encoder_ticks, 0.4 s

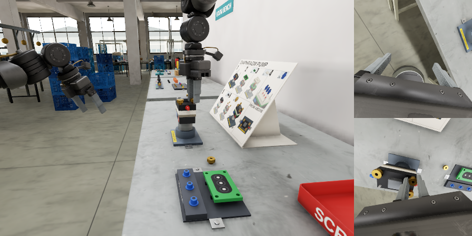R joints 77 18 -94 69 -78 -9 165, 581 -176 156, 0 0 -100, -41 -91 0, 20. L joints -6 2 -17 121 1 -90 16, 426 157 111, 40 -11 -91, -3 -99 11, 110. Torso joints 913. Base. Camera -7 -512 298, 79 54 -29, 56 -83 -2
2925,2248,977,2836,1158,1950,3929,20,1981,2073,1860,3426,2055,1024,2230,110,913,0,0,2048

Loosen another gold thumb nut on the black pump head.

2955,2244,908,2853,1200,1992,3672,0,1981,2071,1861,3426,2055,1024,2228,110,913,0,0,2048
